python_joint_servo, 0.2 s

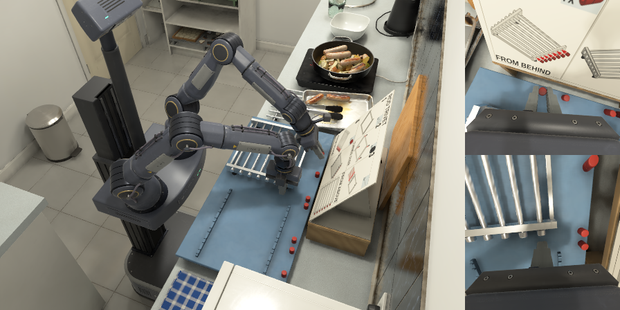R joints -30 52 -8 67 -13 69 -59, 548 2 97, 0 0 -100, 100 -1 0, 0. L joints -16 37 -13 87 -34 32 39, 634 202 118, 51 8 -86, 20 -98 3, 15. Torso joints 541. Base. Camera 744 -814 1164, -29 62 -73, 92 38 -5
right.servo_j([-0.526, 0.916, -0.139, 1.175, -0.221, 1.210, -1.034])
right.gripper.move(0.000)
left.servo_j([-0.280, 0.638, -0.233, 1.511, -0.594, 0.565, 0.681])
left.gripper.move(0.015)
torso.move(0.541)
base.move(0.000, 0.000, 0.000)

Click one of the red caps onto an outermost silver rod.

right.servo_j([-0.526, 0.917, -0.139, 1.174, -0.221, 1.210, -1.034])
left.servo_j([-0.178, 0.612, -0.146, 1.434, -0.449, 0.714, 0.607])
left.gripper.move(0.000)
